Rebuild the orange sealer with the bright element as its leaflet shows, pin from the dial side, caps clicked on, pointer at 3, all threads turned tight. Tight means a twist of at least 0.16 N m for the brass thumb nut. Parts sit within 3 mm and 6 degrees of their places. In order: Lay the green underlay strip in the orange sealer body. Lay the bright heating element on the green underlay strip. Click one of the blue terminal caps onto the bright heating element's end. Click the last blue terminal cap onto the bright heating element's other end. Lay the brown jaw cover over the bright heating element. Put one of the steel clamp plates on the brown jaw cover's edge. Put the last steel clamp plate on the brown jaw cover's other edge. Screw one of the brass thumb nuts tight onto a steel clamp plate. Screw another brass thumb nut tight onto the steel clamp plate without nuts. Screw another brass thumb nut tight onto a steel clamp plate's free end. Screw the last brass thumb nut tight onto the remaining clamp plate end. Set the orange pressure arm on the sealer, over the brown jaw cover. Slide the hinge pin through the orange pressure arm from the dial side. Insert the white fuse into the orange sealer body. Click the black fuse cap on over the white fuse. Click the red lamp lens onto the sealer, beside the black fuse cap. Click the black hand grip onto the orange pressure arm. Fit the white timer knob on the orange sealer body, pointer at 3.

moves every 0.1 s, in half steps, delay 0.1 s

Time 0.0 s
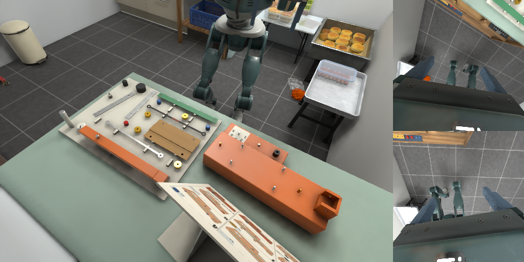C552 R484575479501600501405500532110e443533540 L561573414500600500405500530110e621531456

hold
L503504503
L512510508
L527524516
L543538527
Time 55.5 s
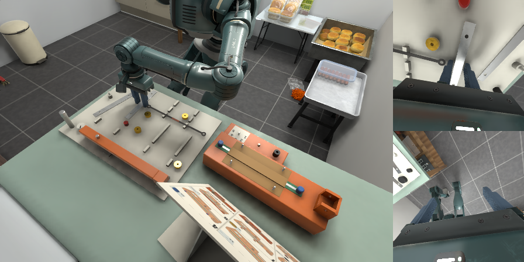C552 R408575480501600500437500578110e406532553 L453637392500600501413500549022e523590367

hold
hold
L500502500500500500495
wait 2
L501490498500498500500
L506476494500496500500
L519456481500490500500
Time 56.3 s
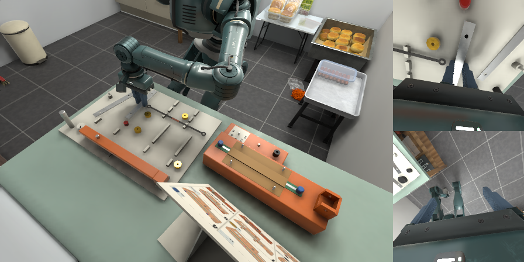C552 R408575479501600500437500578110e406532553 L453635392500600501412500548019e523589367

L538446467500484500500e540468490
L553446451500476500500
L564452442500468500500
L569462438501466498500
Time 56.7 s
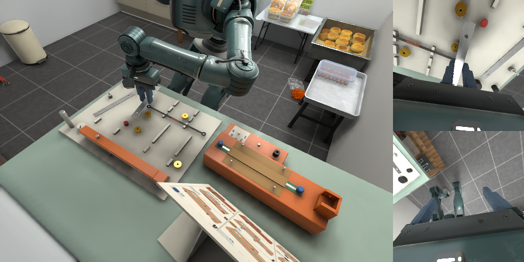C552 R408575480501600500437500578110e406532553 L461625384500600501406499535019e531584365

L570470436501466498500
L571474434500466500500
L570478436500468500500
L569480438500468500500
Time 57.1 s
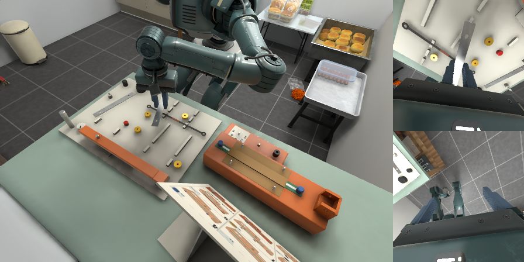C552 R408575479501600500437500578110e406532553 L476619371499600502401499511019e548581365

L570482436498466499500
L570484436498466499500
L570488436498468499500
L572490437498466499500
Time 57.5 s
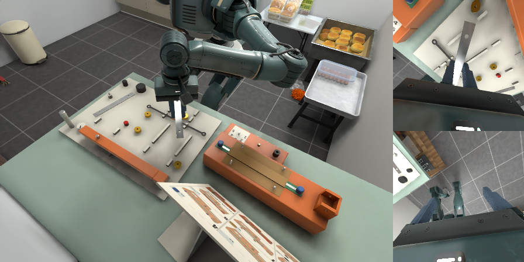C552 R408575480501600500437500578110e406532553 L491615357499600501401499486019e562579368

L570492436498466499500
L570492436500466500500
L570494436500468500500
L572494437500466500500
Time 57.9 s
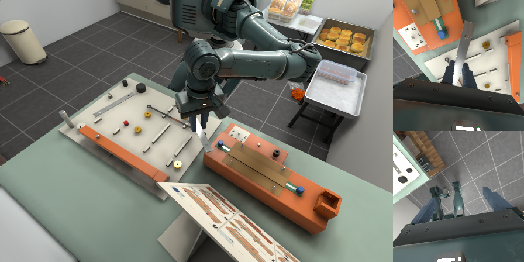C552 R408575479501600500437500578110e406532553 L506613343499600501407499462019e572577372

L569496438500466500500
L569498438500468500500
L569500438500468500500
L571504439500466500500
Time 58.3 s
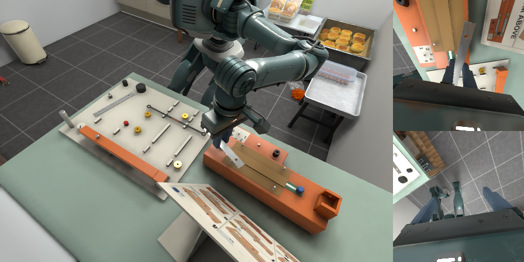C552 R408575479501600500437500578110e406532553 L520613330498600501419499441019e577577375

L571508439500466500500
L564514442500468500500
L558518447498472499500
L537520465498482499500
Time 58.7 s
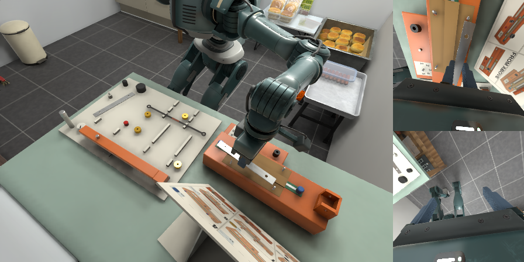C552 R408575479501600500437500578110e406532553 L534615317498600501436500423019e578577376

L522518481498490499500
L507512493
hold
L500500500
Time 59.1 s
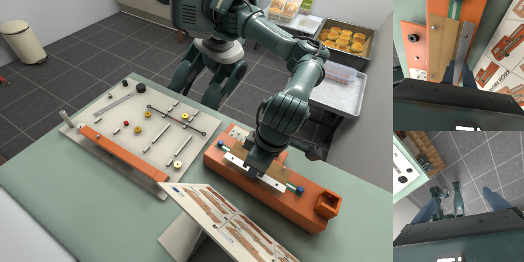C552 R408575479501600500437500578110e406532553 L539618313498600500441499419019e578577376

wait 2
L498498499
L497500498501500498500
L497504498
L497508501498500499500
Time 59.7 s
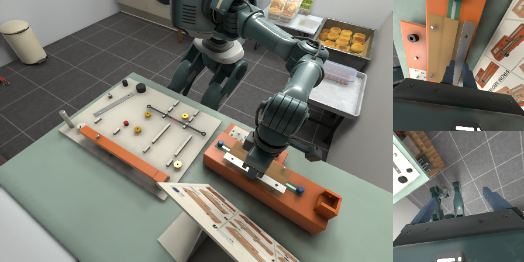C552 R408575480501600500437500578110e406532553 L538618312499600501441500419019e577577375

L499512502
L500512500
L500510500
L500510500
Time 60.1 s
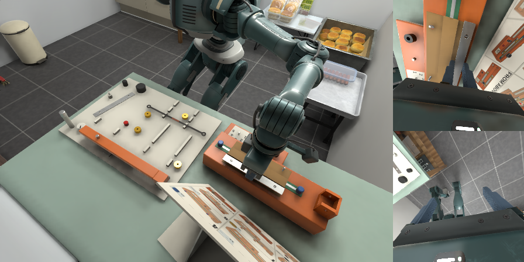C552 R408575479501600500437500578110e406532553 L538621312499600500441499419019e578577376

L500510500
hold
hold
hold
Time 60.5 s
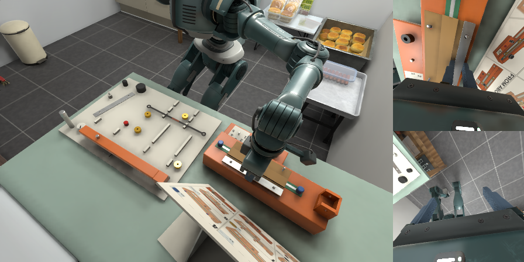C552 R408575479501600500437500578110e406532553 L538622312499600500441499419019e578577376

L500500500500500500510
L500500500500500500508
hold
hold
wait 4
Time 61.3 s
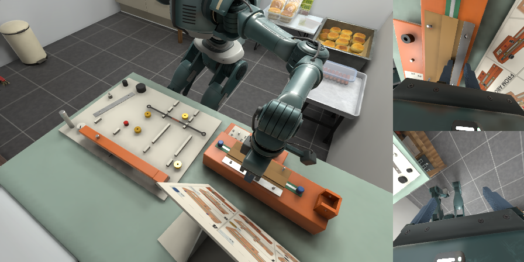C552 R408575480501600500437500578110e406532553 L538622312499600500441499419027e578577376

L499496502
L495486504
L485474509500496500500
L462464525500486500500
L439462542500476500505
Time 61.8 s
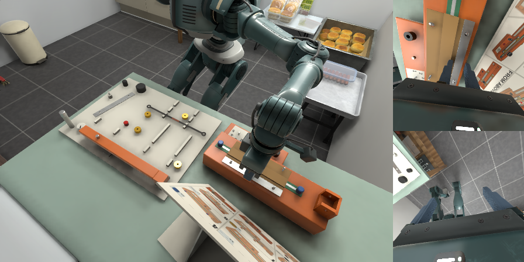C552 R408575479501600500437500578110e406532553 L537619313499600500442499418027e578577375

L422468554500470500500
L414476559500468500500e480496490
Re499498502 L410486561502468501500e477496488
L408492564502466501500e472500484
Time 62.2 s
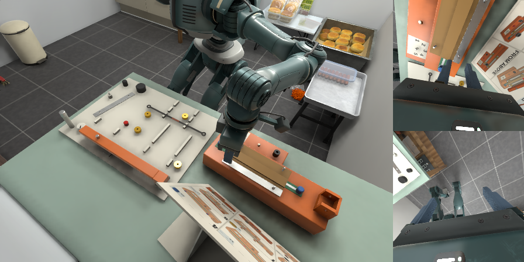C552 R408575479501600500437500578110e406532553 L522613324499600500459499409032e575577374

L408496564500466500500e465504480
L408496564500466500500e458504480
L408498564502466501500e452502478
L408502564502466501500
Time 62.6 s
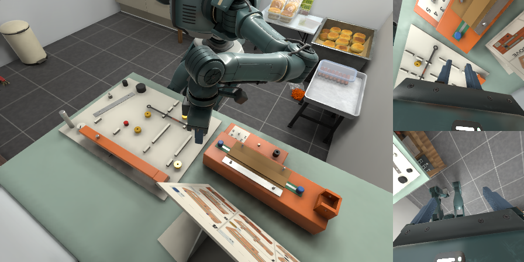C552 R408575480501600500437500578110e406532553 L503611338499600500483500402032e568577370

L409504563500466500500
L412506562500466500500
L411508564500466500500
L411510564500466500500
